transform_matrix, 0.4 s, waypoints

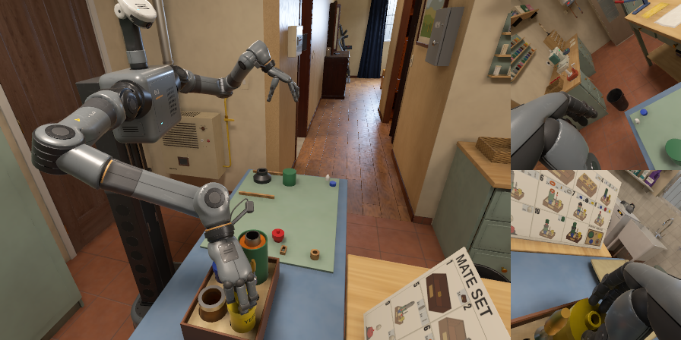R 494 -600 136, 2 -3 -100, 50 -86 4, 33, tips 15 23 123, 26 72 124, 6 73 124, -13 40 67. L 560 222 378, 1 -1 -100, -100 0 -1, 96, tips 17 13 122, 29 -106 123, 6 -107 125, -18 -107 121. Base. Camera 590 -1009 663, -12 88 -46, 99 11 -4
right matrix: 0.865 0.502 0.023 0.494 0.502 -0.864 -0.032 -0.600 0.004 0.039 -0.999 0.136; gripper: 0.033; thumb: 0.015 0.023 0.123; index: 0.026 0.072 0.124; middle: 0.006 0.073 0.124; ring: -0.013 0.040 0.067
left matrix: 0.000 -1.000 0.006 0.560 -1.000 0.000 -0.007 0.222 0.007 -0.006 -1.000 0.378; gripper: 0.096; thumb: 0.017 0.013 0.122; index: 0.029 -0.106 0.123; middle: 0.006 -0.107 0.125; ring: -0.018 -0.107 0.121
base: 0.000 0.000 0.000

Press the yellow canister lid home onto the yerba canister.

right matrix: 0.867 0.499 0.008 0.491 0.499 -0.866 -0.028 -0.603 -0.007 0.028 -1.000 0.125; gripper: 0.024; thumb: 0.018 0.031 0.122; index: 0.026 0.067 0.124; middle: 0.006 0.067 0.123; ring: -0.013 0.040 0.065
left matrix: 0.000 -1.000 0.000 0.567 -1.000 0.000 -0.001 0.215 0.001 0.000 -1.000 0.376
base: 0.000 0.000 0.001
